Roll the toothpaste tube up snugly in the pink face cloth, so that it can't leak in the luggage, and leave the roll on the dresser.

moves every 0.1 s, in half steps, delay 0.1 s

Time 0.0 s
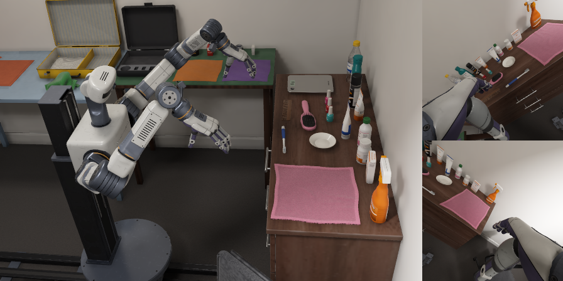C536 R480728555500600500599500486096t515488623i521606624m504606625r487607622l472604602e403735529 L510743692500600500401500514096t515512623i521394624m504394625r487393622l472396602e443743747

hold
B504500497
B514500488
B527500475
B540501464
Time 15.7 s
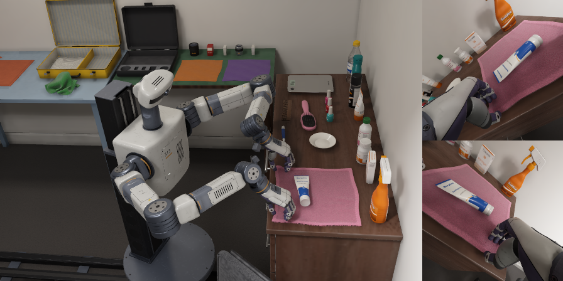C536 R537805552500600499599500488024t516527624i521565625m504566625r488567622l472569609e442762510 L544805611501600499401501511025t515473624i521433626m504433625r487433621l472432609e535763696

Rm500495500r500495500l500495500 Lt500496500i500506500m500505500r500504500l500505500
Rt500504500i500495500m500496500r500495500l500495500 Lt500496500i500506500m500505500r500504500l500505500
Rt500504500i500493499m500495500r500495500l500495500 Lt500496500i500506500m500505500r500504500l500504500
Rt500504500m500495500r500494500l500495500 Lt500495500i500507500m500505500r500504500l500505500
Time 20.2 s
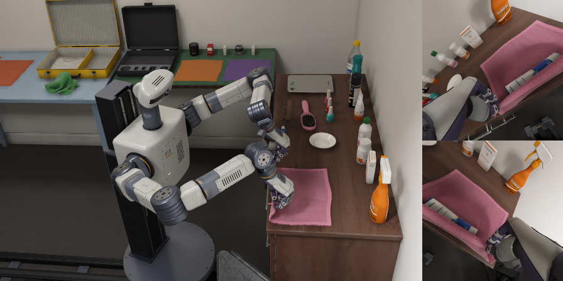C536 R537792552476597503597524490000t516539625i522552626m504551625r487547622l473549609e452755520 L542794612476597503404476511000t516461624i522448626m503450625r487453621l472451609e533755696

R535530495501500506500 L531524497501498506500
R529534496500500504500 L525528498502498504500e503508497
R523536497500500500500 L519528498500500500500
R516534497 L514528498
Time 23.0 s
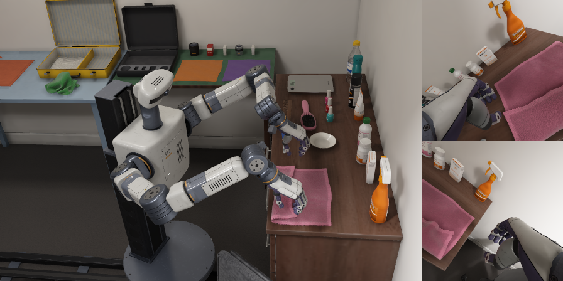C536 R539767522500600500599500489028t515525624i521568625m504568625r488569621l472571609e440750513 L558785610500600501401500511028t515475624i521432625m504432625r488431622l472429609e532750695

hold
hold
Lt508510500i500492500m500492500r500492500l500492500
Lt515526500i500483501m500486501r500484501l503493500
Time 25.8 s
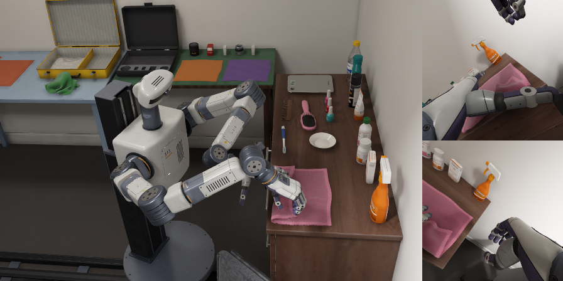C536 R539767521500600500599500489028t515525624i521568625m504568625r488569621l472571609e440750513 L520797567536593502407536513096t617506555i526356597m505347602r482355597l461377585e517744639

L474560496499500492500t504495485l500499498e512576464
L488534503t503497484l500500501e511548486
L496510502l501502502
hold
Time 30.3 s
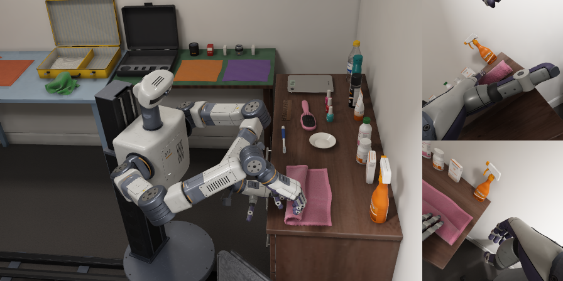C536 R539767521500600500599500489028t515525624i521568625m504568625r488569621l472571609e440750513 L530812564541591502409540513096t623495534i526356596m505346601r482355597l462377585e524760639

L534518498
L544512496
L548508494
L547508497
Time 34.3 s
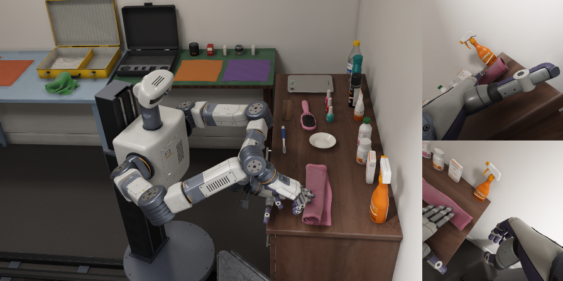C536 R539766522500600500599500489028t515525624i521568625m504568625r488569621l472571609e440750513 L546813562541591501410541513096t623495534i526356596m505343597r482354596l462377585e527764643

L545512498
L549510496
L549510496
L548512499498498505500i500501501
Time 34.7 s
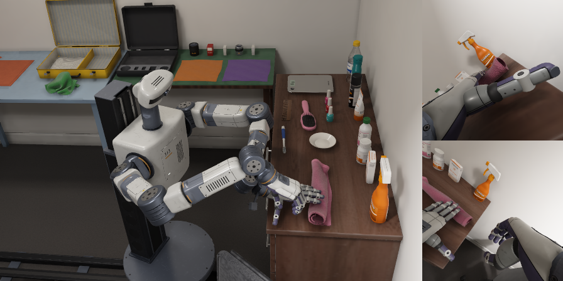C536 R539767521500600500599500489028t515525624i521568625m504568625r488569621l472571609e440750513 L555813560543590502410542514096t623495534i527356596m505344598r483351592l462377585e528765644

L548512499
L549512498
L549512498
L548514501
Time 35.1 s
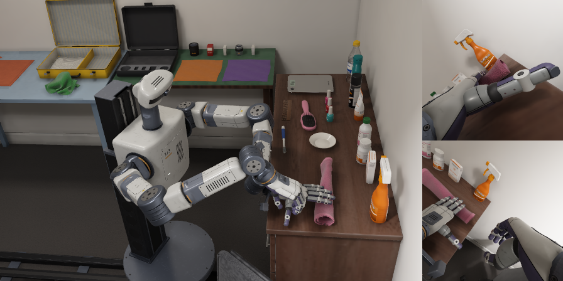C536 R539766521500600500599500489028t515525624i521568625m504568625r488569621l472571609e440750513 L564813559543590502410542513096t623495534i527356597m505346601r483352594l462373580e529767644

L548514499
L548512499
L548510499
L546510500
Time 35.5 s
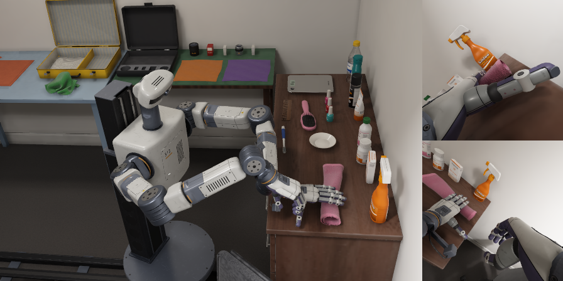C536 R539767522500600500599500489028t515525624i521568625m504568625r488569621l472571609e440750513 L574815559542591502410541513096t623495534i527356597m505346601r483354596l462375582e529769644

L545510498
L544510496
L547510497
L542508497
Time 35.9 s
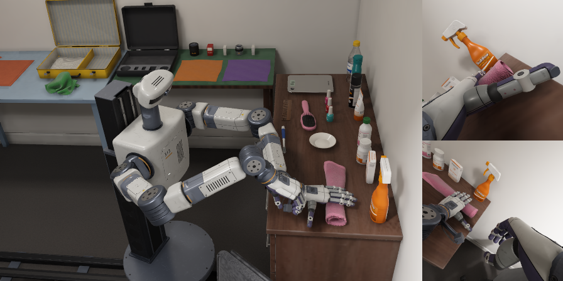C536 R539766522500600500599500489028t515525624i521568625m504568625r488569621l472571609e440750513 L583816558541591502409540513096t623495534i527356597m505346601r483355597l462376584e529772643

L525506498
hold
hold
L505506502
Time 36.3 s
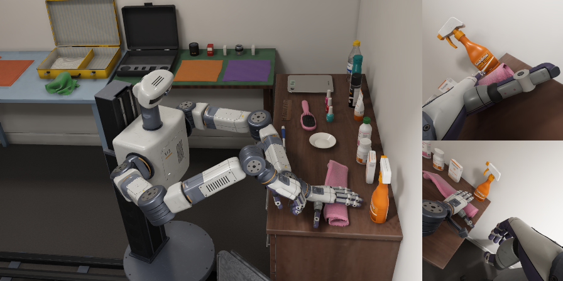C536 R539766522500600500599500489028t515525624i521568625m504568625r488569621l472571609e440750513 L586816557541591502409541513096t623495534i527357597m505347601r483355597l462376584e528773642

hold
L503500503
L503480503
L501458506
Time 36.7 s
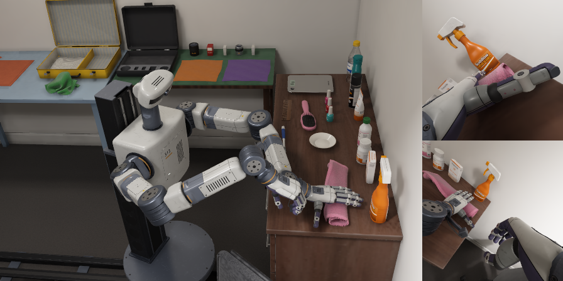C536 R539767521500600500599500489028t515525624i521568625m504568625r488569621l472571609e440750513 L586814557541591502409540513096t623495534i527357597m505347602r482355597l462376584e528772642

L487442521e508460527
L469442538
L455448557
L448458566
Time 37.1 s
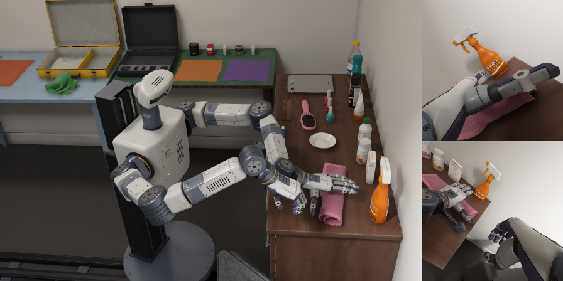C536 R539767521500600501599500489028t515525624i521568625m504568625r488569621l472571609e440750513 L580802565541591501409540512096t623495534i527357597m505347602r482355597l462377585e531764651

L446462570e514462570
L444462571
L442462572
L444464571
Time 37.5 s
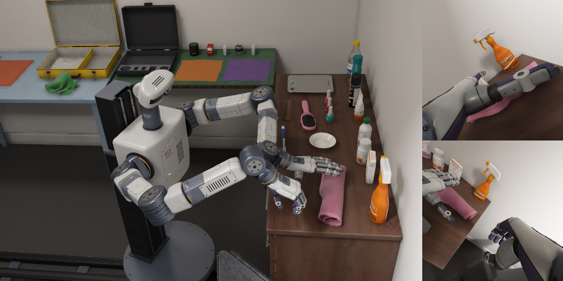C536 R539767521500600501599500489028t515525624i521568625m504568625r488569621l472571609e440750513 L568794580541591501410541512096t623495534i527357597m505347602r482355597l462377585e534757667

L446462570e499470562
L444462571
L444462571
L448466566
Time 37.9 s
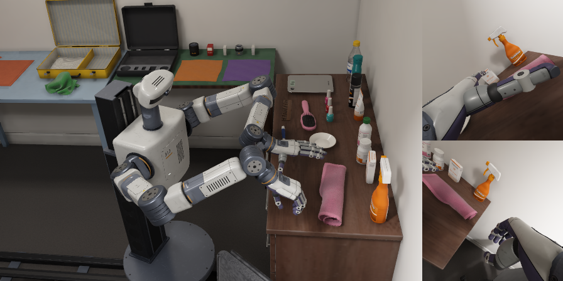C536 R539767521500600501599500489028t515525624i521568625m504568625r488569621l472571609e440750513 L556786596541591501409541512096t623495534i527357597m505347602r482355597l462377585e533752680

L457472556e491478543
L468478541e488472532
L483488521e490478517
hold
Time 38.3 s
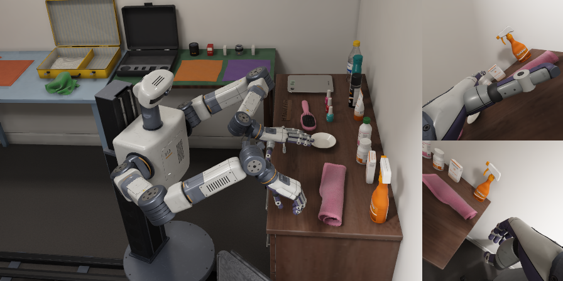C536 R539766522500600500599500489028t515525624i521568625m504568625r488569621l472571609e440750513 L549781605541591501409541512096t623495534i527357597m505347602r482355597l462377585e531747687

hold
hold
hold
hold
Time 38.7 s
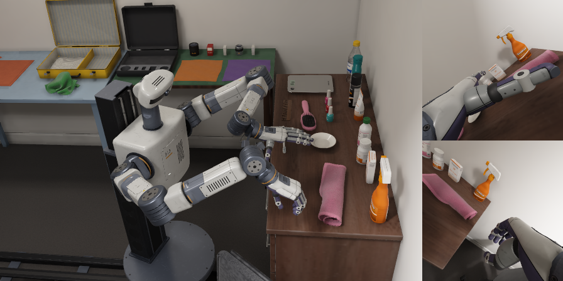C536 R539767521500600500599500489028t515525624i521568625m504568625r488569621l472571609e440750513 L549781605540591501409540512096t623495534i527357597m505347602r482355597l462377585e531747687

hold
hold
hold
hold
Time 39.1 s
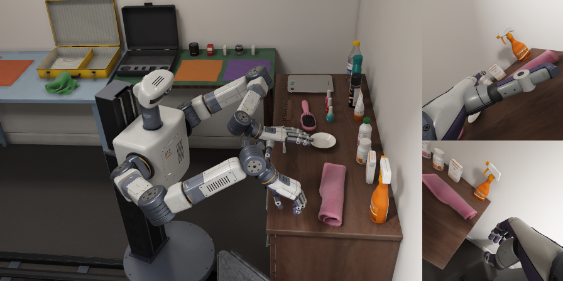C536 R539767521500600500599500489028t515525624i521568625m504568625r488569621l472571609e440750513 L549781605540591501409540512096t623495534i527357597m505347602r482355597l462377585e531747687

hold
hold
hold
hold
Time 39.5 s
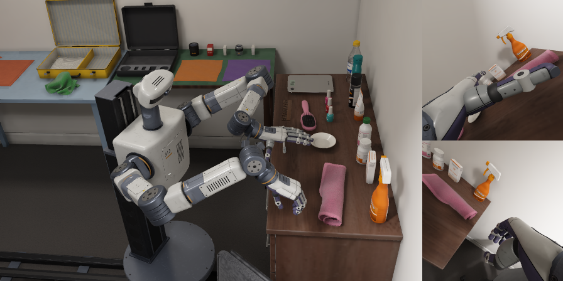C536 R539767522500600500599500489028t515525624i521568625m504568625r488569621l472571609e440750513 L549781605540591501409540512096t623495534i527357597m505347602r482355597l462377585e531747687

done
